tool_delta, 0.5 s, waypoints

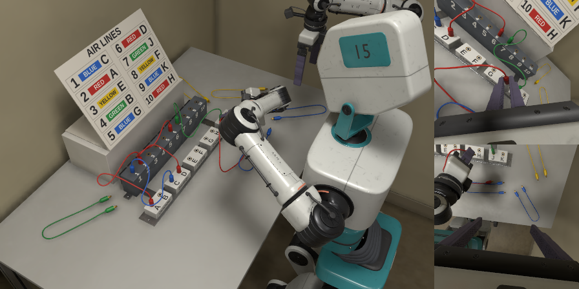R 303 869 1180, 0 100 0, 50 0 87, 128. L 36 1047 1129, -64 69 35, -14 -55 82, 13. Base. Camera 1173, 1 72 69, 100 -1 0

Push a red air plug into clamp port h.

R500500500 L507517537498502578487
